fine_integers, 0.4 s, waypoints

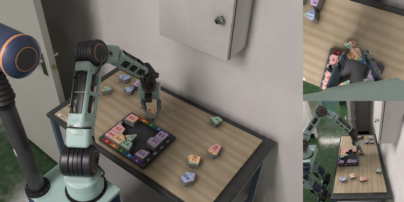R 588 161 931, 24 15 -96, 53 -85 0, 53. Base. Camera -397 -698 2094, 57 50 -65, 64 -77 -3
58840,16127,93078,-29185,-8433,-4175,5316,0,0,0

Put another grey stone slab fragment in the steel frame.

48610,18001,92965,-26520,-13830,-3674,4732,0,-1,0
